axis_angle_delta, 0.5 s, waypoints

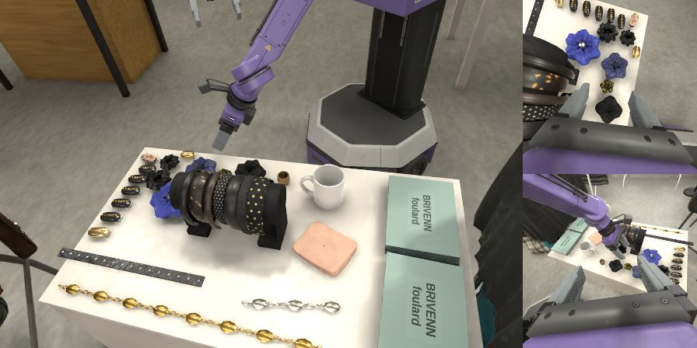R 540 -82 406, 32 75 -57, 93 -37 4, 94. L 670 72 187, 35 -37 -86, -74 -68 0, 71. Camera 931 732 759, -32 -61 -73, -81 57 -12

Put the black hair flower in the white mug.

right position: 0.0 0.0 -4.2
left position: 0.0 0.1 -4.2
